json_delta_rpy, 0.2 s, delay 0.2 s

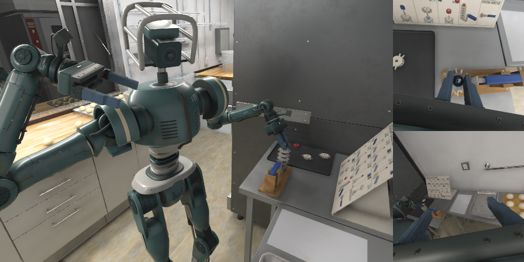R 230 -243 553, 67 64 -37, 67 -74 -8, 110. L 281 487 148, 58 -2 -81, -3 -100 0, 20. Base. Camera 721 -463 677, -68 60 -41, 68 73 -5

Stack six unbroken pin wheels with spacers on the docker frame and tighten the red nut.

{"left": {"grip": 0.00}}
